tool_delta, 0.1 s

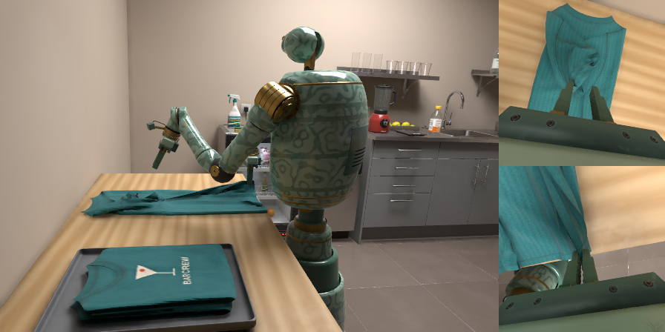R 26 462 1589, 1 100 -4, -18 4 98, 6. L -348 360 1410, -42 90 -8, -19 0 98, 30. Base. Camera 523, 1 24 97, 100 -5 0

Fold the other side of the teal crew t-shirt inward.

R500519485505500500501 L500500500 B500500500
